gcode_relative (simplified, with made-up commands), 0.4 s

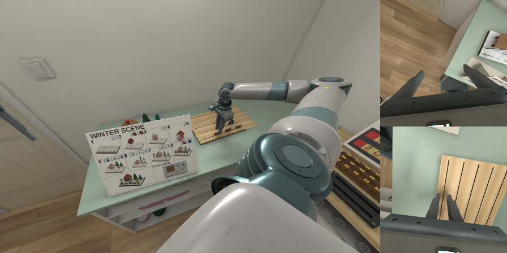R 359 -590 65, 0 0 -100, 91 -41 0, 22. L 684 160 308, 0 1 -100, 9 -100 -1, 128. Base. Head -47 44. Camera 111 -62 631, 49 -53 -70, -73 -68 0

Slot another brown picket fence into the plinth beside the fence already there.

T1 G91 G1 X-0.4 Y-0.7 Z-23.9 A0.1 B0.1 C-0.5 S22.5
